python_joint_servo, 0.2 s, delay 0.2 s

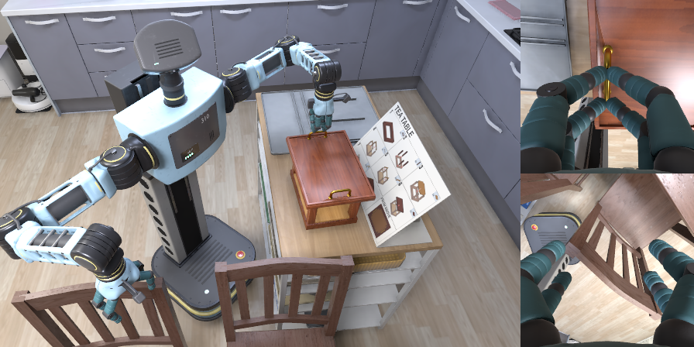R joints 95 97 -68 115 -79 114 -70, 333 -443 262, 0 0 -100, 0 -100 0, 79, tips 19 -48 131, 19 48 131, -19 48 131, -19 -48 131. L joints 109 90 -89 126 -78 106 -4, 344 353 224, 0 0 -100, 74 -67 0, 0, tips 18 6 132, 19 -7 132, -19 -8 131, -19 7 131. Torso joints 675. Base. Camera 781 -525 1076, -41 52 -75, 79 62 0
right.servo_j([1.657, 1.690, -1.195, 2.001, -1.376, 1.991, -1.217])
right.gripper.move(0.079)
right.move_thumb(0.019, -0.048, 0.131)
right.move_index(0.019, 0.048, 0.131)
right.move_middle(-0.019, 0.048, 0.131)
right.move_ring(-0.019, -0.048, 0.131)
left.servo_j([1.900, 1.572, -1.545, 2.206, -1.358, 1.854, -0.076])
left.gripper.move(0.000)
left.move_thumb(0.018, 0.006, 0.132)
left.move_index(0.019, -0.007, 0.132)
left.move_middle(-0.019, -0.008, 0.131)
left.move_ring(-0.019, 0.007, 0.131)
torso.move(0.675)
base.move(0.000, 0.000, 0.000)

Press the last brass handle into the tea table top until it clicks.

right.servo_j([1.657, 1.688, -1.194, 2.001, -1.377, 1.992, -1.216])
right.gripper.move(0.080)
left.servo_j([1.868, 1.589, -1.567, 2.224, -1.391, 1.812, -0.084])
left.move_thumb(0.018, 0.002, 0.129)
left.move_index(0.019, 0.000, 0.129)
left.move_middle(-0.019, -0.002, 0.129)
left.move_ring(-0.019, 0.000, 0.128)
